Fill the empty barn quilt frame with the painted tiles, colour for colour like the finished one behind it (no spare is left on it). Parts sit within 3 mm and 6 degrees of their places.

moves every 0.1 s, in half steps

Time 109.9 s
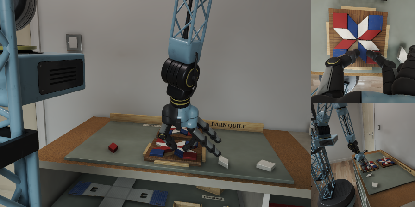C512 R523580462507592539598500482017t500479676i530625657m500519678r470623659e522404408

R540450488500502500500
R570458481500506500500
R593476477500508500500
R599492474500508502500
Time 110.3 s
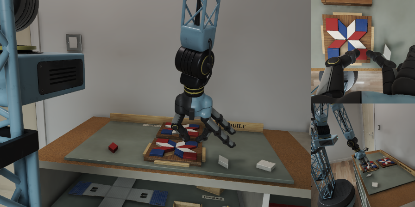C512 R536572459509592538598500479017t500479676i530625657m500519678r470623659e521399395

R599506474500508502500
R595516475500508500500
R578528480500506500500
R559536485500504498500
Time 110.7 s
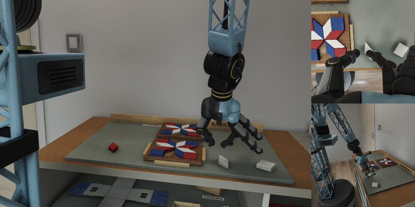C512 R555575454509592537597501474017t500479676i530625657m500519678r470623659e528406383

R534538491500504498500
R513534496
R500520500
hold
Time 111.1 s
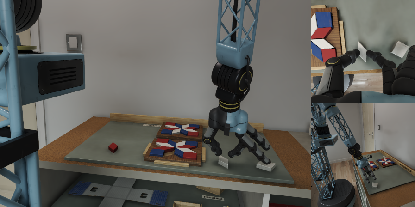C512 R559581453510592537596500472017t500479676i530625657m500519678r470623659e532412383

hold
hold
hold
hold
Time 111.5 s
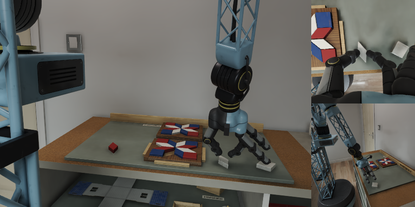C512 R559581453511592537596500472017t500479676i530625657m500519678r470623659e532412384

hold
R500508500
R500516502
R500518502
R498514500
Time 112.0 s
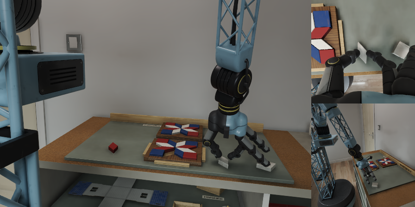C512 R559584453511592537596500472017t500479676i530625657m500519678r470623659e533414385

R498508498500502500500
hold
hold
hold
Rt500503500m500496500r500502498
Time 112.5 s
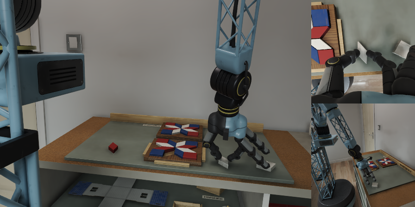C512 R559585453511592537596500472017t500479676i530625657m500519678r470623659e533415385

Rt500505500m500495500
Rm500495500
Rt500505500m500494500
Rt500505500m500494500
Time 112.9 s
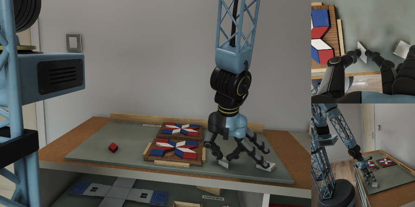C512 R559584453511592537596500472009t500483676i530625657m500515679r470622660e533414385

Rt500505500m500497499
Rt500501499m500496498
Rt500502498i500496503m500494497r500501499
Ri500494505r500499501
Ri500493506r500498502
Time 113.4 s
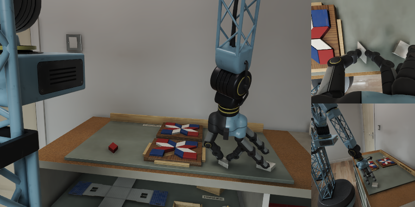C512 R559584453511592537596500472008t500483676i530622659m500515679r470621660e533414385

Rt500503499i500494505
Ri500494505r500498501
hold
R496486501
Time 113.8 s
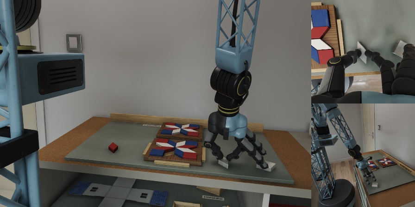C512 R559584453511592537596500472008t500483676i530615665m500515679r470618663e533414385

R489462502498504500500r500495503
R470442507500512500500
R441442517500526500500
R420456521500534500500
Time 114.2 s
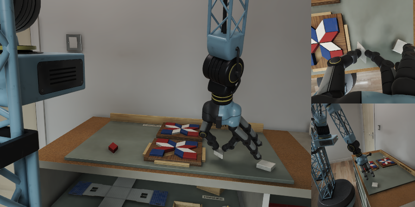C512 R553575454514592536593500463008t500483676i530614666m500514678r470614665e526404391

R413472524498538500500e435444603
R411482522498538500500
R412490520498538502500
R411494522500538500500
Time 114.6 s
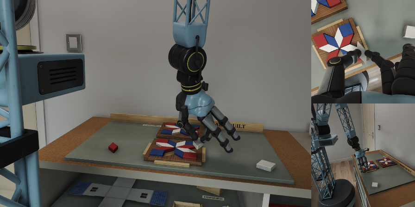C512 R535570458523592531580500440008t500483676i530614666m500514678r470613665e513394411

R411500524500538500500
R416506521498538500500
R422516520498534500500
R439528516498526500500
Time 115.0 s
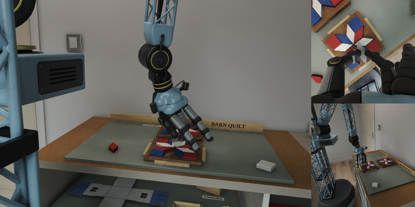C512 R518572462530592524561500421008t500483676i530614666m500514678r470613665e503394429

R464534508500516500500
R485530504
R496516501
hold
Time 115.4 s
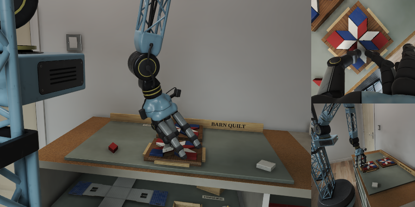C512 R513577463532592521555500417008t500483676i530614666m500514678r470613665e504399436

R500500500
hold
hold
hold
hold
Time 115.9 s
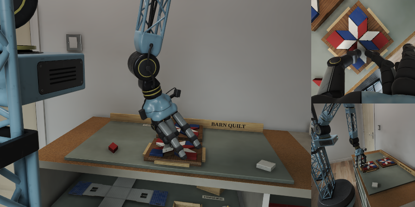C512 R513577463532592521555500417008t500483676i530614666m500514678r470613665e504399436

hold
R502506500500498500500
R504512501500496500500
R504516501
R500514500
